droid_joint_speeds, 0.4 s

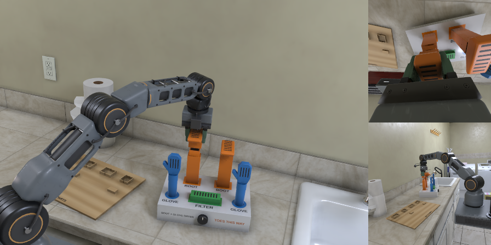R joints 26 45 49 3 82 -39, 602 -255 244, 9 2 -100, 22 -98 0, 43. Torso joints 574. Base. Camera -450 -578 809, 85 30 -42, 36 -93 6

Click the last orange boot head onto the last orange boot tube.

[-0.01, 0.00, 0.04, 0.00, -0.03, -0.02, 0.67, 0.000, 0.000, 0.000, 0.000]
